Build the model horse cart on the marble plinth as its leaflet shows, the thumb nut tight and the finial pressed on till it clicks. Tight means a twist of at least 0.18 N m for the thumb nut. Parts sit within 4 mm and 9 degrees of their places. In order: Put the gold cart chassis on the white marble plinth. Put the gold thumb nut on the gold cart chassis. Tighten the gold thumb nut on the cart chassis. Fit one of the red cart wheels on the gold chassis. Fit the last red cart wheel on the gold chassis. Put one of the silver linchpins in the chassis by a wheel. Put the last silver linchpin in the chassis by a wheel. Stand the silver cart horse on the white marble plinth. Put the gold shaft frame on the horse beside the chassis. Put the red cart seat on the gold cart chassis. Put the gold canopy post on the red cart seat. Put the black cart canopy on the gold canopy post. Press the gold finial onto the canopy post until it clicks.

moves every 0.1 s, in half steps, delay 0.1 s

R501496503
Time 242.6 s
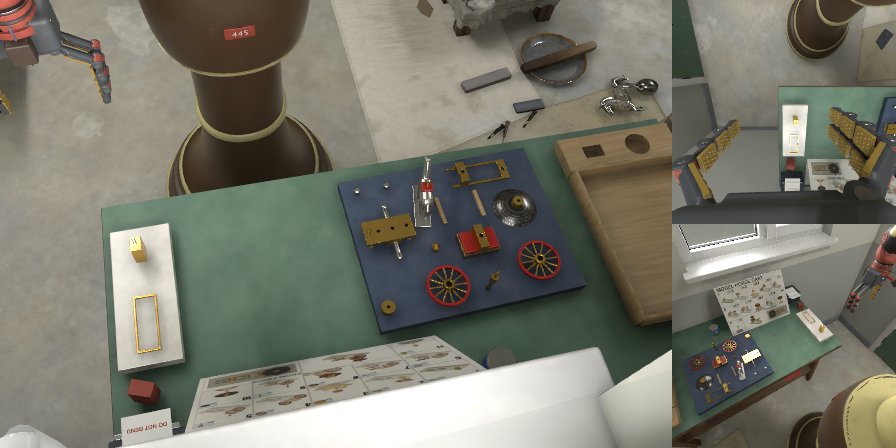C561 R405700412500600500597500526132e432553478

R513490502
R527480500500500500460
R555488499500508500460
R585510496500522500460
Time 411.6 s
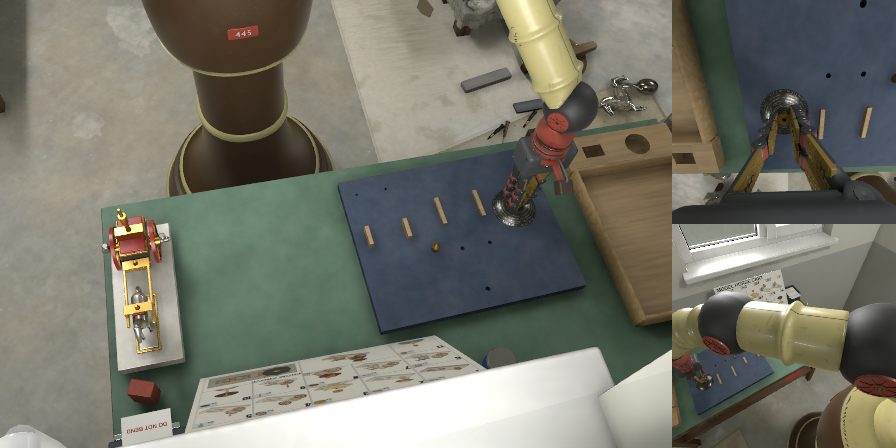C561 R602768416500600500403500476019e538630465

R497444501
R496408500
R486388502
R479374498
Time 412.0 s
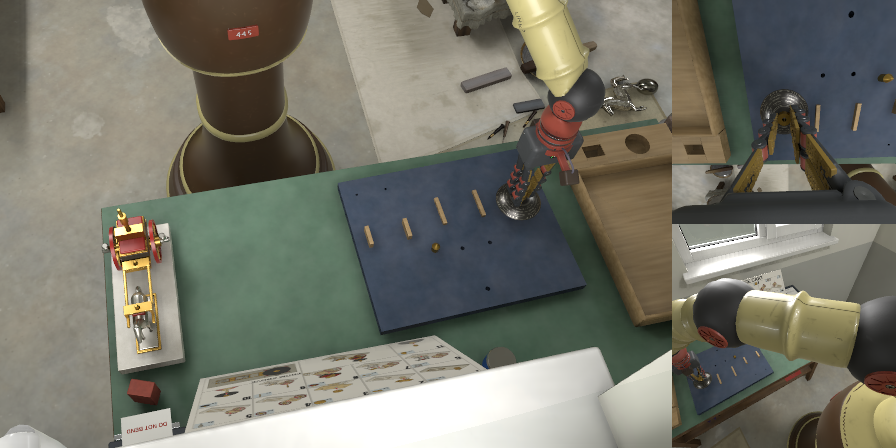C561 R602759416501600500403501476019e536621466

R468376497
R454384494
R436394490502502501500
R414414488502514501500
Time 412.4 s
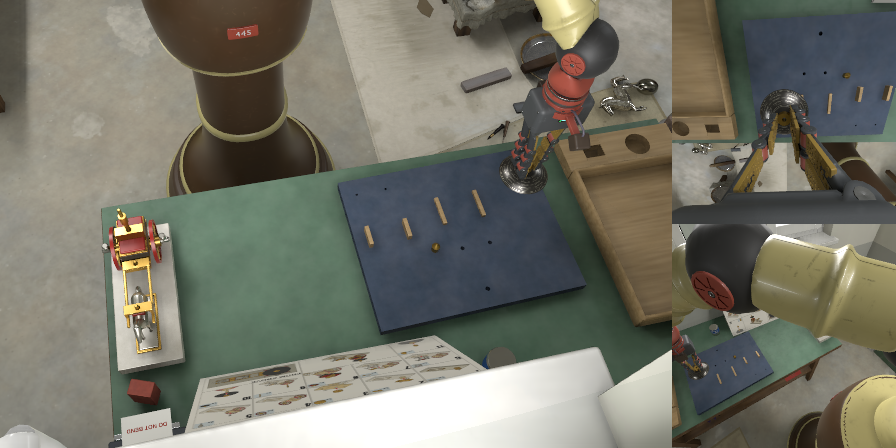C561 R594731414501600500403501476019e526596469

R395436485501528503500
R384464481501532503500
R378484480501528503500
R375496481501524503500
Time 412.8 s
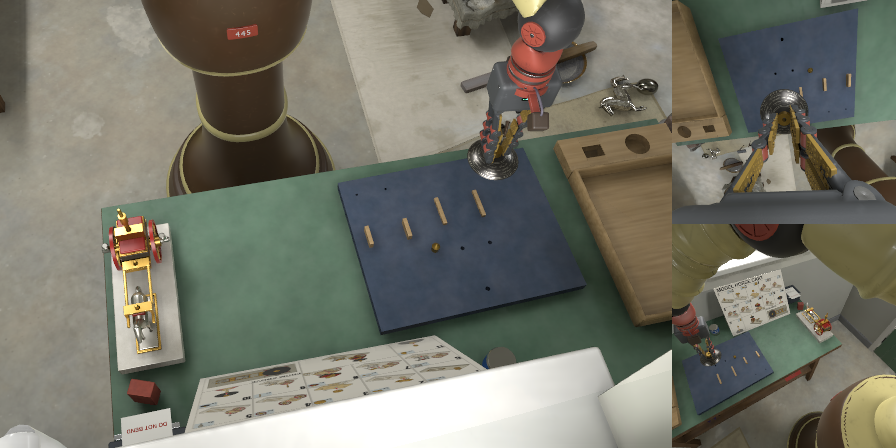C561 R573720411501600500400501494019e512583469

R375496481501522503500
R375496481499522502500
R375496481499522502500
R375494481499522502500
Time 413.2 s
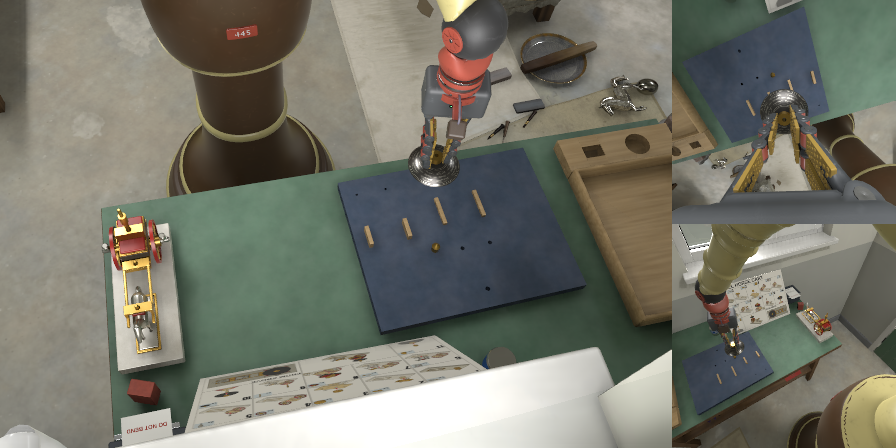C561 R547720406501600500401501510019e499576467

R378496480502522501500
R378496480502522501500
R378498480499522502500
R378496480499522502500
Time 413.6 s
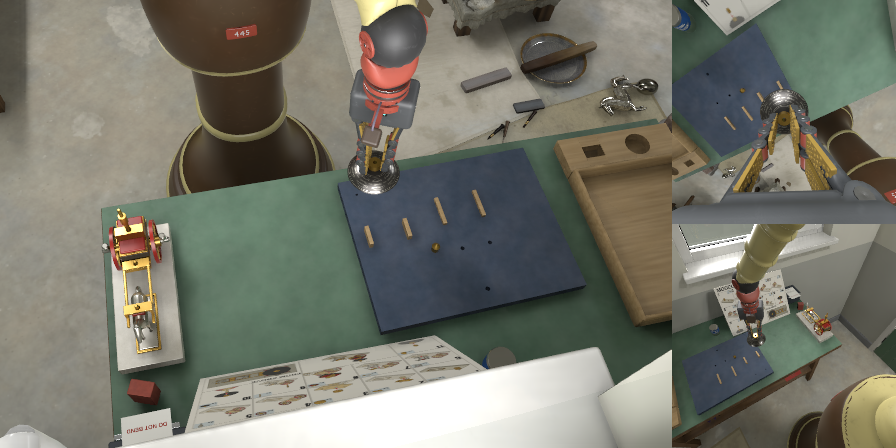C561 R524720403501600501403501524019e489573465

R377496482499522502500
R375496481499524502500
R377496482501524503500
R378496480501522503500
